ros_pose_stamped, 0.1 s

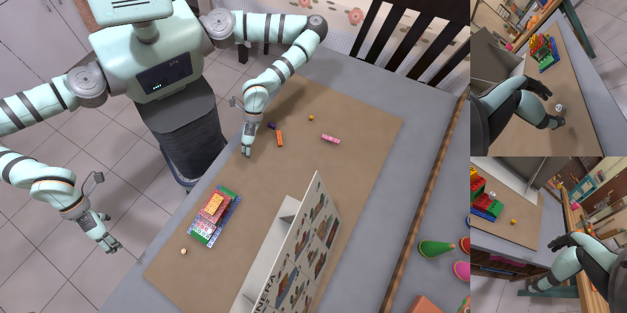R 520 -353 150, 0 0 -100, 100 0 0, 76, tips 12 -5 104, 17 84 105, 3 84 105. L 446 130 53, 0 0 -100, -77 64 0, 46, tips 13 -10 104, 18 -68 105, 4 -69 105. Base. Camera 802 -76 819, -41 17 -90, 50 86 -6
right_pose: {position: {x: 0.5201, y: -0.3530, z: 0.1496}, orientation: {x: -0.705, y: -0.709, z: 0.002, w: 0.000}}
right_gripper: {position: 0.0764}
right_thumb: {thumb_x: 0.0124, thumb_y: -0.0051, thumb_z: 0.1043}
right_index: {index_x: 0.0173, index_y: 0.0839, index_z: 0.1053}
right_middle: {middle_x: 0.0035, middle_y: 0.0839, middle_z: 0.1051}
left_pose: {position: {x: 0.4456, y: 0.1301, z: 0.0528}, orientation: {x: 0.423, y: -0.906, z: -0.002, w: 0.000}}
left_gripper: {position: 0.0456}
left_thumb: {thumb_x: 0.0128, thumb_y: -0.0102, thumb_z: 0.1044}
left_index: {index_x: 0.0175, index_y: -0.0681, index_z: 0.1053}
left_middle: {middle_x: 0.0035, middle_y: -0.0686, middle_z: 0.1052}
base: {forward: 0.0000, left: 0.0000, turn_left: 0.000}

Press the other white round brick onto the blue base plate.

right_pose: {position: {x: 0.5198, y: -0.3530, z: 0.1498}, orientation: {x: -0.705, y: -0.709, z: 0.002, w: 0.000}}
right_gripper: {position: 0.0766}
right_thumb: {thumb_x: 0.0124, thumb_y: -0.0053, thumb_z: 0.1042}
right_index: {index_x: 0.0174, index_y: 0.0842, index_z: 0.1053}
right_middle: {middle_x: 0.0034, middle_y: 0.0843, middle_z: 0.1051}
left_pose: {position: {x: 0.4455, y: 0.1299, z: 0.0534}, orientation: {x: 0.424, y: -0.906, z: -0.002, w: 0.000}}
left_gripper: {position: 0.0441}
left_thumb: {thumb_x: 0.0128, thumb_y: -0.0121, thumb_z: 0.1044}
left_index: {index_x: 0.0175, index_y: -0.0667, index_z: 0.1054}
left_middle: {middle_x: 0.0035, middle_y: -0.0671, middle_z: 0.1052}
base: {forward: -0.0001, left: -0.0002, turn_left: 0.000}
